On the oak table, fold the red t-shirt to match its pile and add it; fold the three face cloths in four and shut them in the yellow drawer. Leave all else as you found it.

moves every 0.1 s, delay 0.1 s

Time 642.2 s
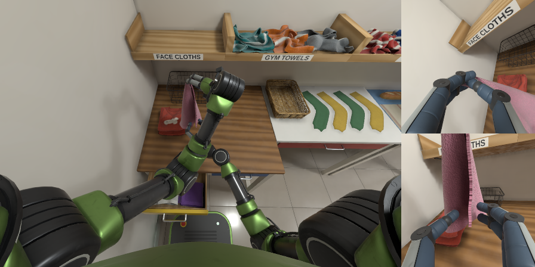C557 R496656371477507597597500523032t500475646i512524647m488524647e560653241 L492600385429523567550583524000t500503644i512505644m488496647e484632294 E500557

Rt500505500i500496500m500496500
Rt500506500i500495500m500495500
Ri500495500m500495500
Rt500506500i500495500m500495500
Rt500506500i500495500m500495500
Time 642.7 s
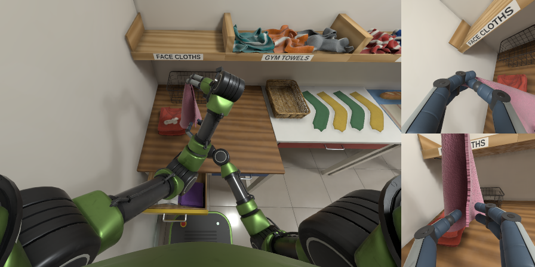C557 R496656371477507597597500523022t500480646i512519647m488520647e560653241 L492600385429523567550583524000t500503644i512505644m488496647e484632294 E500557

Rt500506500i500495500m500495500
Rt500506500i500495500m500495500
Rt500506500i500495500m500495500
Rt500506500i500495500m500495500
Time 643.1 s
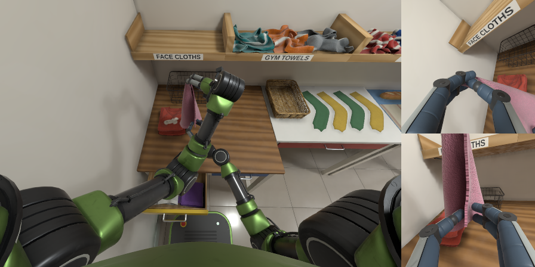C557 R496656371477507597597500523010t500487646i512514647m488514647e560653241 L492600385429523567550583524000t500503644i512505644m488496647e484632294 E500557

Rt500506500i500495500m500495500
Rt500506500i500495500m500494500
Rt500506500i500495500m500494500
Rt500506500i500494500m500494500
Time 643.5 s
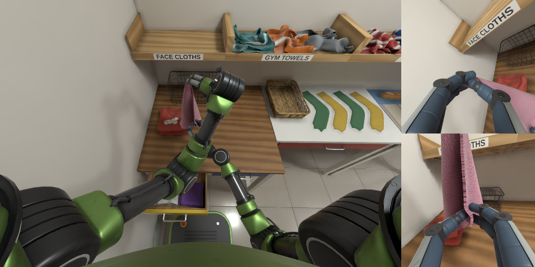C557 R496656371477507597597500523000t500493646i512509647m488509647e560653241 L492600385429523567550583524000t500503644i512505644m488496647e484632294 E500557

Ri500493499m500493499
Rt500503499i500492499m500491499
Rt500510496i500493497m500492497
Rt500522488i500483492m500482491
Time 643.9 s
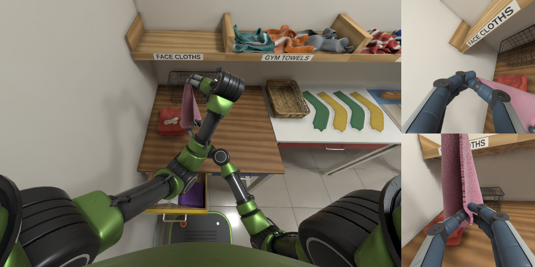C557 R496656371477507597597500523000t500492648i512507649m488507649e560653241 L492600385429523567550583524000t500503644i512505644m488496647e484632294 E500557

Rt500533479i500475486m500475485
Rt500535475i500473484m500472483
Rt500534476
hold
Rt500533477
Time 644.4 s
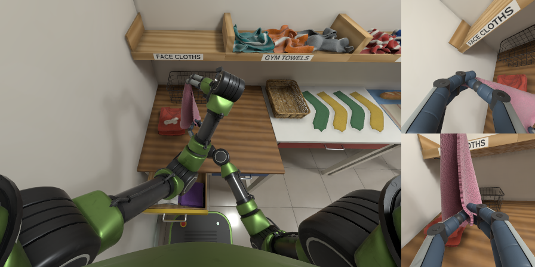C557 R496656371477507597597500523000t500495647i512506647m488506647e560653241 L492600385429523567550583524000t500503644i512505644m488496647e484632294 E500557

hold
hold
hold
hold
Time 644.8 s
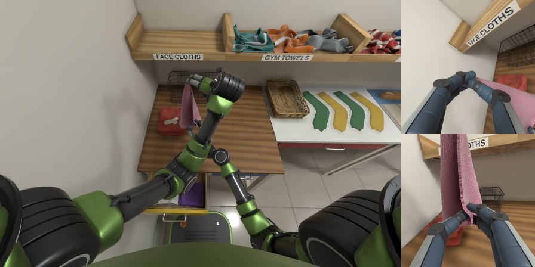C557 R496656371477507597597500523000t500495647i512506647m488506647e560653241 L492600385429523567550583524000t500503644i512505644m488496647e484632294 E500557

hold
hold
hold
hold
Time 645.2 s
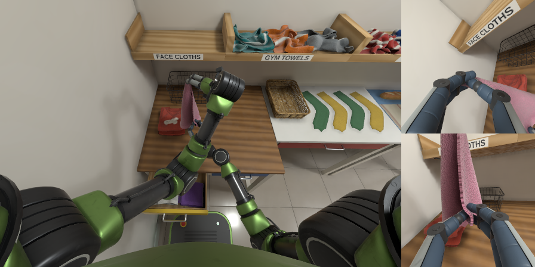C557 R496656371477507597597500523000t500495647i512506647m488506647e560653241 L492600385429523567550583524000t500503644i512505644m488496647e484632294 E500557

hold
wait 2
R502499498 L499499498500501500500
R506499498501499499500 L498500498500503500500
R511499498501498497500 L497500498500506500500
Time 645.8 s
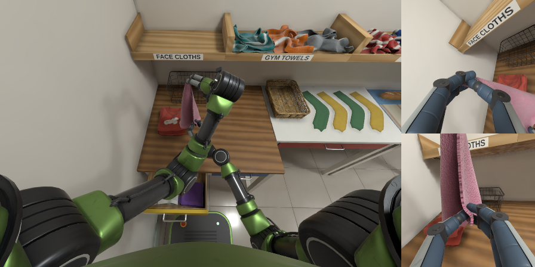C557 R496656371477507597597500523000t500495647i512506647m488506647e560653241 L492600385430523567550583524000t500503644i512505644m488496647e484632294 E500557

R514499498501497497500 L497501498500509501500
R518499497500497496500 L497502497499511501500
R519498497500496496500 L496502497499513502500
R521498497501496495500 L496502496499513501500
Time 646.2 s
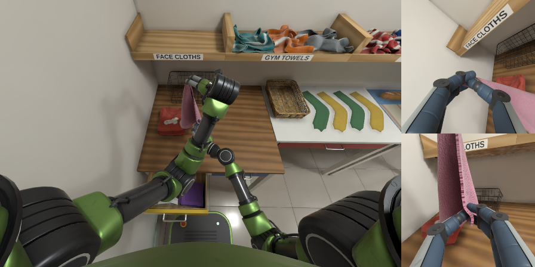C557 R501656371475507596597497526000t500495647i512506647m488506647e560652239 L492601385436523573551584519000t500503644i512505644m488496647e481634292 E500557

R521497497501496495500 L497502496499513501500
R521497497501496495500 L497503496499513501500
R520496497500496495500 L497503496499514502500
R520496497501497494500 L497504496499514502500
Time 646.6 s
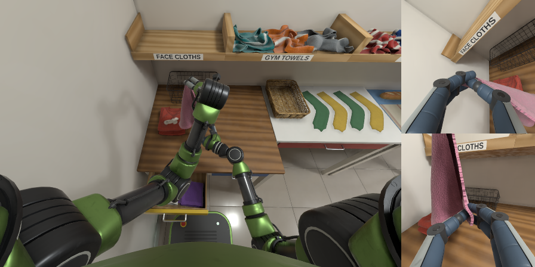C557 R508655370470508595595491530000t500495647i512506647m488506647e559652237 L491602384448523582552585509000t500503644i512505644m488496647e477638289 E500557

R520496497501498492500 L498504495499514502500
R521495497502499490500 L498504495498514502500
R521495497501499489500 L498504494498514503500t500474482
R521494497501499488500 L498505494498514503500
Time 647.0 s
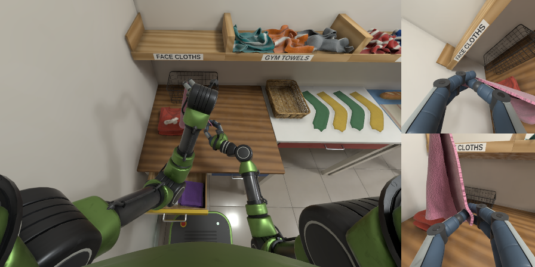C557 R515654369468510594593482533000t500495647i512506647m488506647e558652236 L491603383463523590551586499000t500503644i512505644m488496647e472641286 E500557

R520493498501498488500m500474485 L498506494498515503500
R520492498502499488500 L499506493498515503500
R520492498502499488500 L498507492498514503500
R519491496502499487500 L499507492498513503500
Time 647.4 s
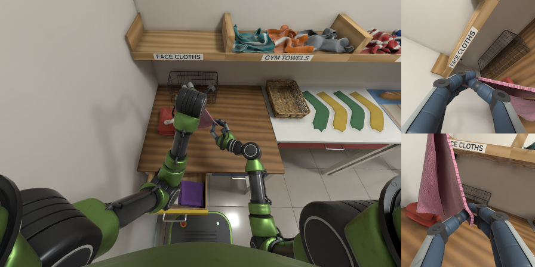C557 R523652368468513594588469535000t500495647i512506647m488506647e557652237 L491606381478524595546588488000t500503644i512505644m488496647e467643284 E500557

R518491496502499487500 L498507491498512503500
R518489495502499486500 L499506490498511504500
R518488495502499485500 L499507489499510505500
R518487494503499485500 L499507488499509505500
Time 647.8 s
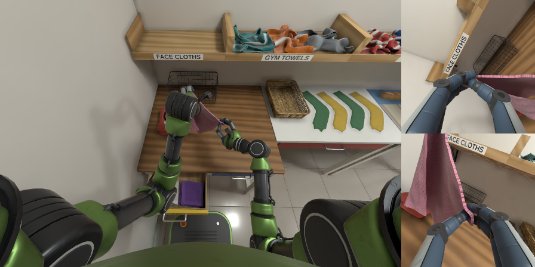C557 R530649367469516594582454535000t500495646i512505647m488506647e557652237 L491608379492526596540589479000t500503644i512505644m488496647e464645281 E500557

R517487493503499485500 L499508487499509505500
R517487492503499485500 L499508486499509504500
R516487492502499485500 L499509486499509505500
R515488492502499485500 L499509486498509505500
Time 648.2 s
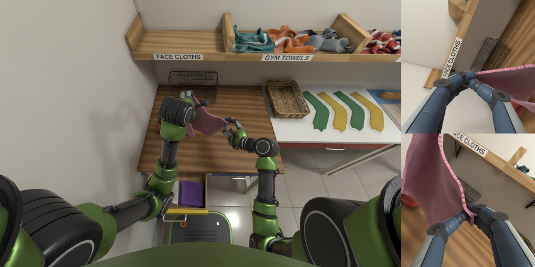C557 R536645365470519594571439535000t500495646i512505647m488505647e556652238 L491611375501527596532591474000t500503644i512505644m488496647e461647277 E500557

R514489492503498485500 L499509486498509505500
R512491492503498485500 L499510486499508505500
R511493491502498485500 L499511486499508504500
R510494491501499486500 L500511485499506504500
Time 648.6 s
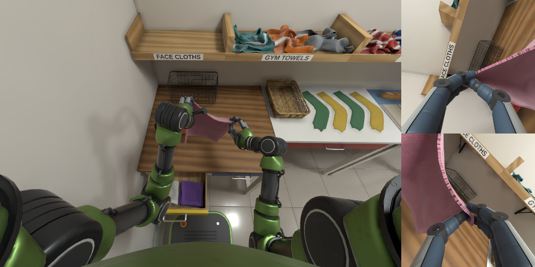C557 R541641363472521594558426534000t500496646i512505647m488505647e556652239 L491615370510529595523592469000t500502644i512505644m488496647e458649273 E500557

R510495491500499487500 L500511485499505504500
R509496491500499488500 L501512485499504504500
R509495490500498488500 L501513486499504504500
R508496490500498488500 L501514486499503504500
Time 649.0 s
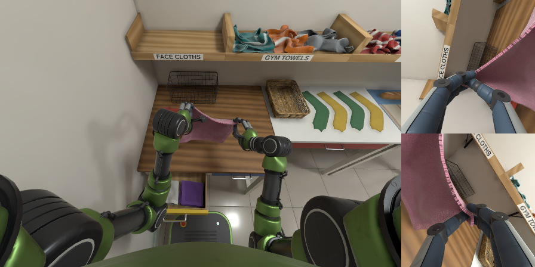C557 R545640360474525593545417534000t500496646i512505647m488505647e556652239 L491619365515531594517593467000t500502643i512505644m488496647e456650267 E500557

R508496489500498487500 L501513485499503504500
R507497489500499487500 L501514485499504504500
R507496489500499488500 L501514484499504503500
R506496489500499488500 L501516484499504503500
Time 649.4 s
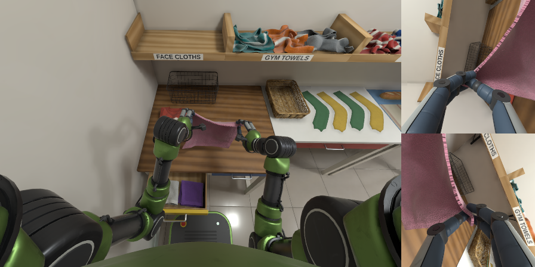C557 R548639356476529593531412535000t500496646i512505647m488505647e556652238 L492624360517533593511593465000t500502643i512505644m488496647e454652261 E500557

R506497489500498488500 L502516484499503504500
R505498488500498488500 L502516485499503504500
R504498488500498488500 L502517485499504504500
R503498488500498488500 L502516485499504503500
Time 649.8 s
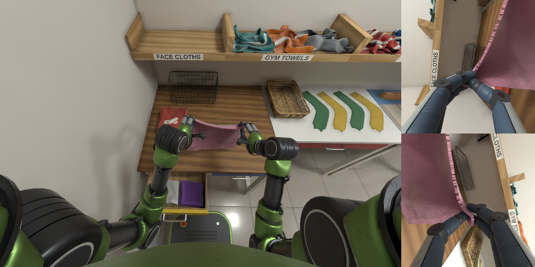C557 R551638353479532592517408536000t500496646i512505647m488505647e556652237 L493630355519535592505593464000t500502643i512505644m488496647e450653255 E500557

R503498489500499489500 L502515486499503503500
R502498491500499491500 L501512488500502503500
R501499493500499494500 L501509491500502502500
L501505494
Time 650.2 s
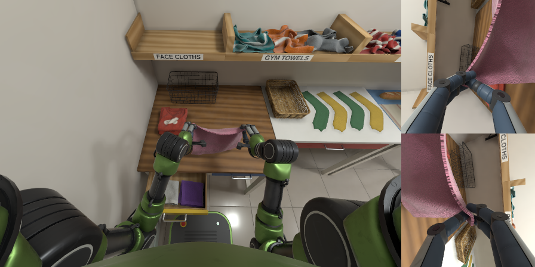C557 R552637349482535592504407536000t500496646i512505647m488505647e556652235 L493636351522536591500593463000t500502643i512505644m488496647e447653249 E500557

hold
hold
hold
hold
